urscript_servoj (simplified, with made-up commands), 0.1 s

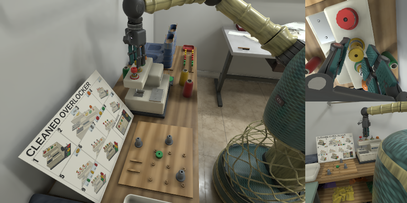R joints 121 28 64 77 -61 -87 -7, 859 -132 245, 0 0 -100, 77 -64 0, 36. Torso joints 470. Base. Camera 750 582 617, 4 -75 -66, -100 -5 0
servoj([2.1177, 0.4839, 1.1223, 1.3517, -1.0671, -1.5218, -0.1267])
rq_move(172)
set_torso([0.470])
set_base([0.000, 0.000, 0.0000])

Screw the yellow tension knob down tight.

servoj([2.0842, 0.4970, 1.1817, 1.3499, -1.1080, -1.5541, -0.5741])
set_torso([0.469])
set_base([0.000, 0.000, 0.0002])
